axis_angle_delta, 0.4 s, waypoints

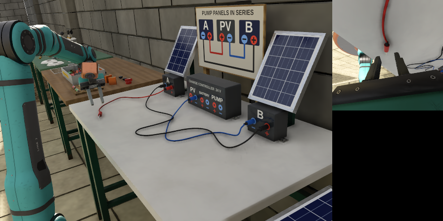R 409 404 61, -6 -57 -82, 99 -12 1, 35. Camera 116 -856 459, 42 84 -35, 87 -48 -10

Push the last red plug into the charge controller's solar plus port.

position: -0.3 -1.7 -4.6; rotation: 0.26 0.97 0.00 0.3
